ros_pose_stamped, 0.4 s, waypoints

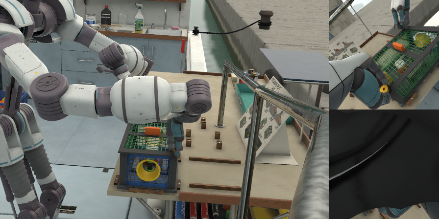R 754 -313 1047, 1 1 -100, -49 87 0, 22, tips 21 38 153, 30 81 154, 5 79 154. L 515 -54 1048, -1 -1 -100, -99 10 1, 21, tips 21 -37 153, 30 -78 155, 6 -79 154. Base. Camera 1020 -1632 1659, -22 92 -33, 97 25 6
right_pose: {position: {x: 0.7537, y: -0.3129, z: 1.0473}, orientation: {x: -0.251, y: 0.968, z: 0.002, w: 0.006}}
right_gripper: {position: 0.0220}
right_thumb: {thumb_x: 0.0213, thumb_y: 0.0375, thumb_z: 0.1533}
right_index: {index_x: 0.0302, index_y: 0.0807, index_z: 0.1544}
right_middle: {middle_x: 0.0055, middle_y: 0.0792, middle_z: 0.1544}
left_pose: {position: {x: 0.5148, y: -0.0540, z: 1.0482}, orientation: {x: 0.670, y: -0.742, z: -0.001, w: 0.009}}
left_gripper: {position: 0.0210}
left_thumb: {thumb_x: 0.0211, thumb_y: -0.0368, thumb_z: 0.1532}
left_index: {index_x: 0.0297, index_y: -0.0779, index_z: 0.1551}
left_middle: {middle_x: 0.0059, middle_y: -0.0786, middle_z: 0.1543}
base: {forward: 0.0000, left: 0.0000, turn_left: 0.000}

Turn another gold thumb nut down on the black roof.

right_pose: {position: {x: 0.7522, y: -0.3115, z: 1.0464}, orientation: {x: 0.035, y: 0.999, z: -0.004, w: -0.004}}
right_gripper: {position: 0.0029}
right_thumb: {thumb_x: 0.0223, thumb_y: 0.0497, thumb_z: 0.1493}
right_index: {index_x: 0.0293, index_y: 0.0739, index_z: 0.1521}
right_middle: {middle_x: 0.0059, middle_y: 0.0756, middle_z: 0.1530}
left_pose: {position: {x: 0.5140, y: -0.0527, z: 1.0469}, orientation: {x: 0.435, y: -0.901, z: -0.004, w: 0.000}}
left_gripper: {position: 0.0026}
left_thumb: {thumb_x: 0.0224, thumb_y: -0.0486, thumb_z: 0.1500}
left_index: {index_x: 0.0297, index_y: -0.0690, index_z: 0.1525}
left_middle: {middle_x: 0.0059, middle_y: -0.0754, middle_z: 0.1533}
base: {forward: -0.0001, left: -0.0001, turn_left: 0.000}
